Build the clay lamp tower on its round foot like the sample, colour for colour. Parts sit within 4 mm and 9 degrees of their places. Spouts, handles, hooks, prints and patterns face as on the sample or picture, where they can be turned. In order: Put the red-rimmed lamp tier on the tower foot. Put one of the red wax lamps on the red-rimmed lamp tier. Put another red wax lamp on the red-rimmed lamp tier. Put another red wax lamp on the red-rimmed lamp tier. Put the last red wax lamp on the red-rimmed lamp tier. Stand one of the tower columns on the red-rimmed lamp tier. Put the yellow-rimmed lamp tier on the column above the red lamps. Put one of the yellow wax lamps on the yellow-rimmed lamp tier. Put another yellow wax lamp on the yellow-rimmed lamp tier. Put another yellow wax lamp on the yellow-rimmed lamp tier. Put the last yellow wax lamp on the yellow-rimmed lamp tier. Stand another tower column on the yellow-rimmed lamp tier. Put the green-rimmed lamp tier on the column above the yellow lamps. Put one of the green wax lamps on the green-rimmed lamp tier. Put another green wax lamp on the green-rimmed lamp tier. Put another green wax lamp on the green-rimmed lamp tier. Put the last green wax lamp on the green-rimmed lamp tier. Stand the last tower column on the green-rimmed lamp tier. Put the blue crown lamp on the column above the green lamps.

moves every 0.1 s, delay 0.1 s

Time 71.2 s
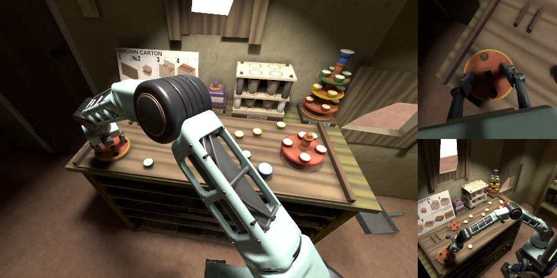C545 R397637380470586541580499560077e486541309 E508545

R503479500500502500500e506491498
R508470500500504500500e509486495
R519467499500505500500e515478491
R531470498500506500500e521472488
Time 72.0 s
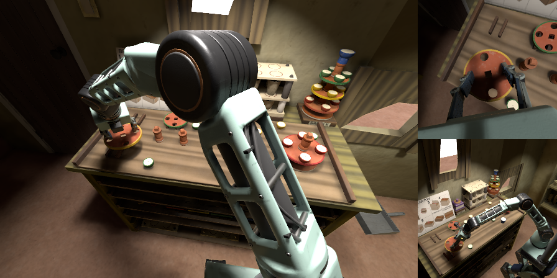C545 R418618379475586545588500548077e499525302 E508545

R552488498499507499500
R553488497499507499500
R552489497500508499500
R553490497500508500500
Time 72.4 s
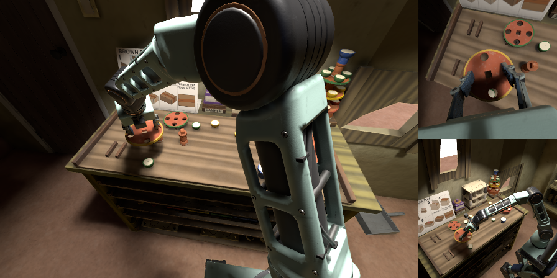C545 R440612378481586547592499539077e511514293 E508545

R552491498500507500500
R554491498500507499500
R552492497499507499500
R553493497499507499500
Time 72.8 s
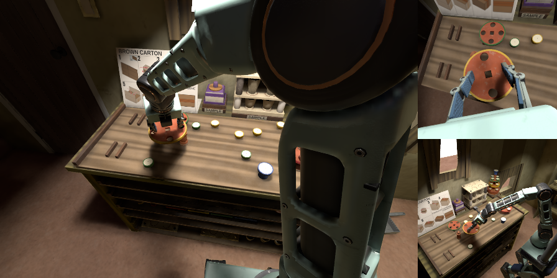C545 R463609377486586549596500529077e521507284 E508545

R552493498500507499500
R553493498500508499500
R552493497500508500500
R553494497500507500500
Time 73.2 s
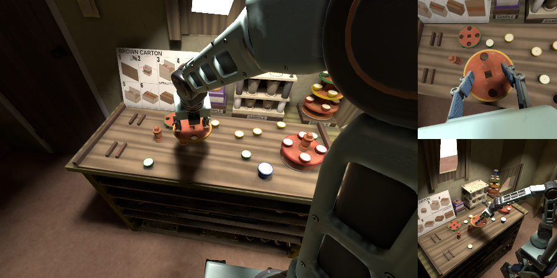C545 R486606376491586550598500518077e529504275 E508545

R554494498500507499500
R553494498499507499500
R553494497499508499500
R553495497500508500500
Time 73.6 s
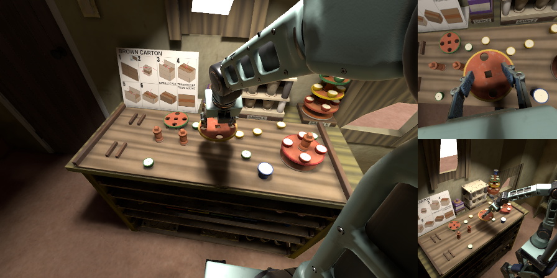C545 R510603375497587550600499508077e534502267 E508545

R553496497500507500500
R554495498500507499500
R554496497500507499500
R554496497500508500500
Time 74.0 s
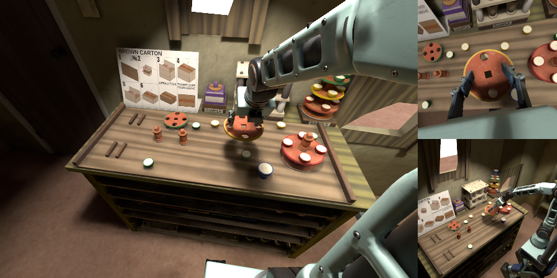C545 R533602374502586550600499497077e536501261 E508545

R553496497500508500500
R552497498500507499500
R553497497500507499500
R554498497500508499500
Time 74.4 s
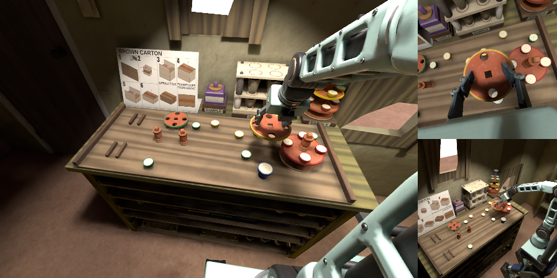C545 R556600373507586550599500486077e538501260 E508545

R552499497500507500500
R551500497500507500500
R545502497500506499500
R539503498500505499500
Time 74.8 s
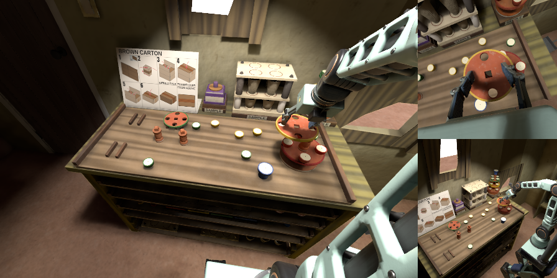C545 R578600372512587548597500476077e540501264 E508545

R530505499500504499500
R522506499
R512506499
R506506499
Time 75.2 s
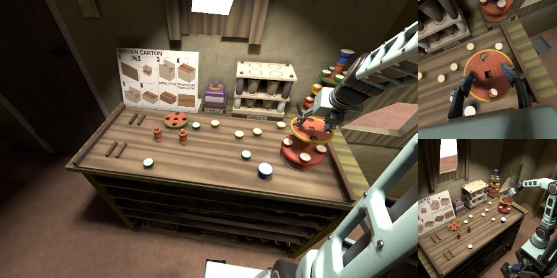C545 R590603372515587548596499472077e543502269 E508545

hold
R500501500
hold
hold
R500501500
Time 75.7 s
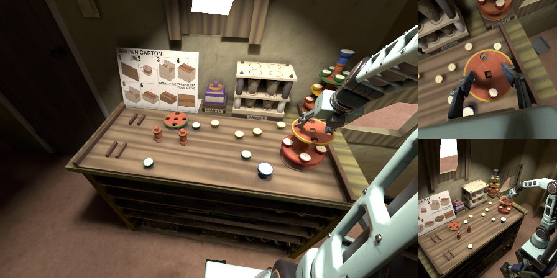C545 R591604372515586548596499472077e544502270 E508545

R499503499
R499505499
R499505500
R500505500500501501500
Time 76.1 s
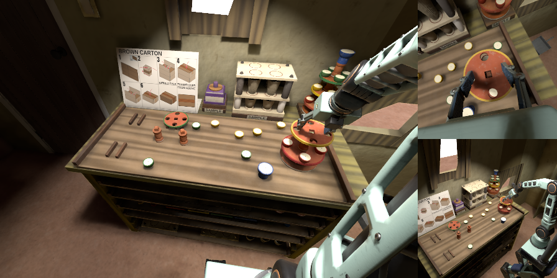C545 R591606372515586548596499472077e544503270 E508545

R500505500
R500505499
R500505499
R500505500
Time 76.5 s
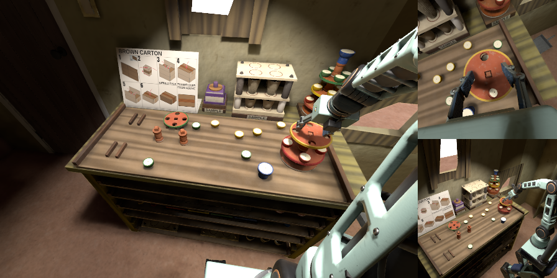C545 R591608371515587548596500471077e544503272 E508545

R500505500
R500505500
R500504500
R500503500
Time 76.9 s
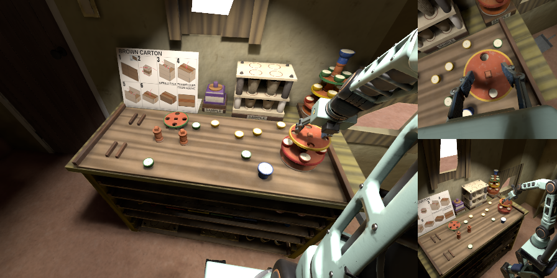C545 R591611372515587548596500471077e545503273 E508545

hold
R500501499
hold
hold
R500502500500500500510
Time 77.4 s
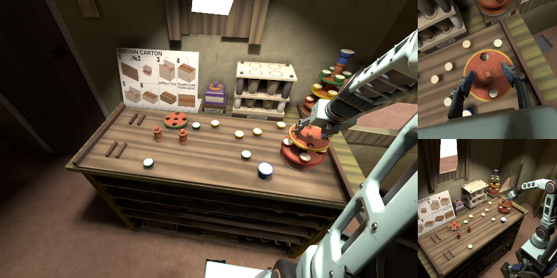C545 R591611372515586548596500471077e545503273 E508545

hold
R500501500
hold
hold
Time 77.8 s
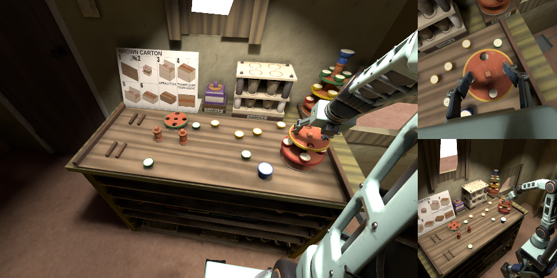C545 R591612371515586548596500471087e545503273 E508545

hold
R500495500
R500489500
R498481501499498500500
R495476504497497500469
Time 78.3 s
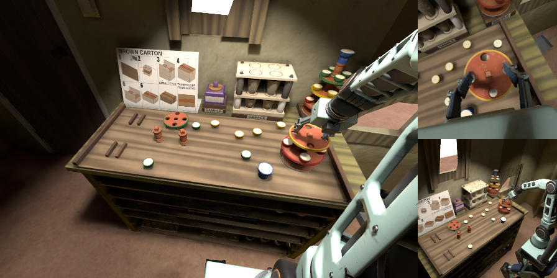C545 R591609371515587548596500472087e544503271 E508545

R487479508496496500500
R477488513496496500500
R466496519496495500500
R459503524495493500500
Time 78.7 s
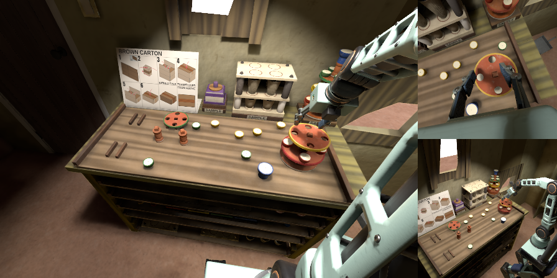C545 R585601375512589545597498476062e543503271 E508545

R455508526495493500500
R455511526495493501500
R455512526495493501500
R456514526494493501500
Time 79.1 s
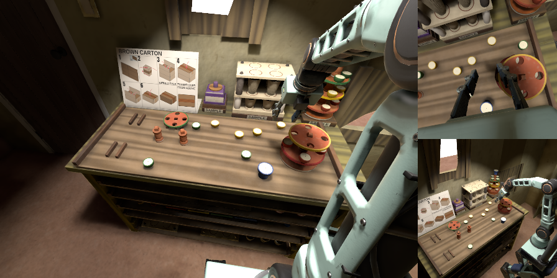C545 R566604385508592539599497487056e541505280 E508545

R455515526494492500500
R455516526495492500500
R455516525495493501500
R457517525495493501500
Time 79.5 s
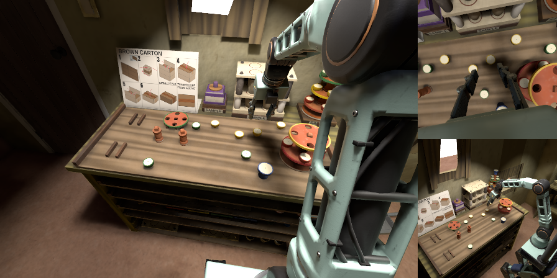C545 R547610397504595531600496498056e538510294 E508545

R458518525495493501500
R456519525495493501500
R457518524495493501500
R459518524495493501500
